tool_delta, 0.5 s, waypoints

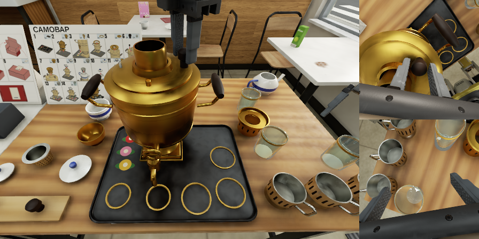R 433 297 260, -44 87 -24, -50 -1 87, 110. L 10 131 312, 0 100 1, 57 1 -82, 34. Base. Head 0 46. Camera 440, 0 72 69, 100 0 0

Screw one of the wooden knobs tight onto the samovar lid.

R500500500500500500501 L500500499500499414486 B500500500
